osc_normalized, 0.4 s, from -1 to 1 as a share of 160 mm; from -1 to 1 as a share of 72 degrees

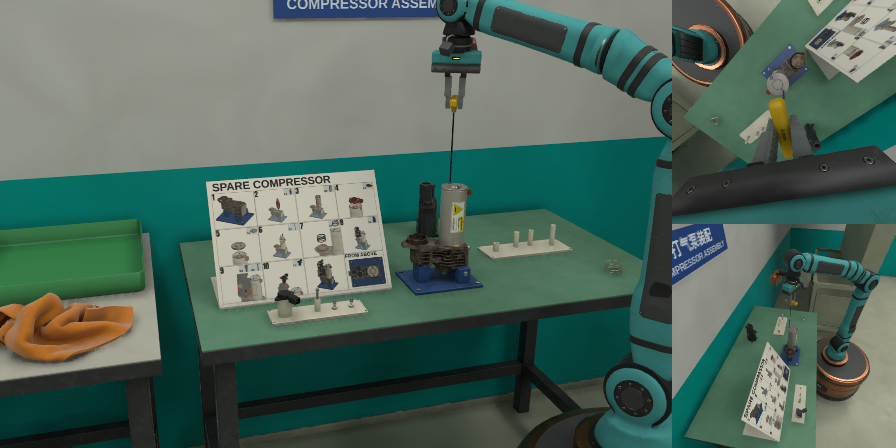R 549 185 1182, 1 0 -100, 63 78 0, 17. Camera -814 1163 1444, 85 -42 -32, -44 -90 0

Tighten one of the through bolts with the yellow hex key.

[0.003, -0.002, 0.000, -0.001, -0.001, -0.340, 0.99]
